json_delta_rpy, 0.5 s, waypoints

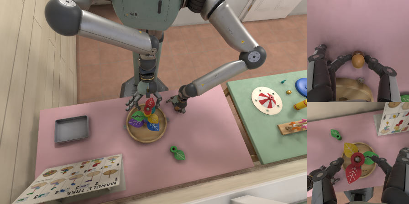R 496 49 1050, 54 9 -84, 18 -98 1, 70, tips 0 -45 145, 23 100 131, 0 42 147, -23 100 131. L 383 247 797, 1 0 -100, 73 68 0, 29, tips 0 25 144, 23 -81 144, 0 -22 146, -23 -77 145. Base. Camera 798 49 1790, -41 3 -91, -7 100 7

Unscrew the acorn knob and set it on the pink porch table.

{"right": {"position": {"x": 1.8, "y": 1.0, "z": -19.6}, "grip": 0.28, "thumb": {"thumb_x": 0.0, "thumb_y": 15.2, "thumb_z": 0.1}, "index": {"index_x": 0.0, "index_y": 2.6, "index_z": -2.5}, "middle": {"middle_x": 0.0, "middle_y": -21.5, "middle_z": 0.1}, "ring": {"ring_x": 0.0, "ring_y": 2.4, "ring_z": -2.3}}, "left": {"position": {"x": -0.6, "y": 0.3, "z": 9.3}, "rotation": {"roll": 0.0, "pitch": 0.1, "yaw": 0.1}, "grip": 0.43, "thumb": {"thumb_x": 0.0, "thumb_y": 14.1, "thumb_z": 0.8}, "index": {"index_x": 0.0, "index_y": -11.9, "index_z": -7.3}, "middle": {"middle_x": 0.0, "middle_y": -14.8, "middle_z": 0.8}, "ring": {"ring_x": 0.0, "ring_y": -14.6, "ring_z": -7.6}}}
